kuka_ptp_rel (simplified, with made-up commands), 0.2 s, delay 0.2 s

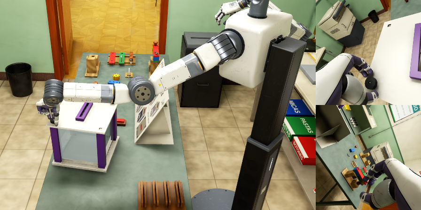R joints -20 64 43 127 91 -71 -43, 429 -380 424, 42 -10 -90, 52 84 15, 22, tips 15 28 124, 24 65 125, 6 66 125, -10 41 66, -21 39 59. L joints 44 50 24 35 47 -81 -67, 524 701 242, 0 -1 -100, -97 25 -1, 40, tips 15 -19 125, 24 -74 126, 7 -74 126, -10 -41 63, -22 -40 57. Torso joints 862. Base. Camera -586 1364 1134, 54 -64 -54, -75 -66 5

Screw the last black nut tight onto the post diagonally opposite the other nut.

R: PTP_REL {A1 -0.02, A2 -0.06, A3 0.08, A4 0.01, A5 0.02, A6 -0.06, A7 -0.04}
R: GRIP(22.3)
L: PTP_REL {A1 -6.26, A2 -1.82, A3 2.95, A4 8.87, A5 -1.63, A6 2.09, A7 10.86}
L: GRIP(39.8)
L: SET_ring({ring_x 0.0, ring_y 0.1, ring_z 2.1})
